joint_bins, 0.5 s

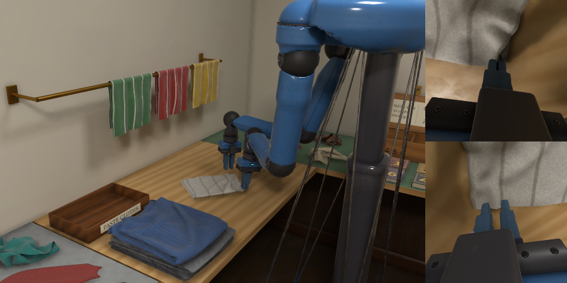R joints -11 10 89 1 -97 -132, 497 -132 55, 2 3 -100, 61 79 4, 16. L joints -47 6 89 -8 -96 10, 366 -49 27, 9 11 -99, -60 -79 -14, 2. Torso joints 751. Base. Camera -337 1344 769, 50 -80 -33, -84 -54 2

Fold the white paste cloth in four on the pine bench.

128 128 127 128 128 128 44 128 128 128 128 128 127 43 128 128 128 128
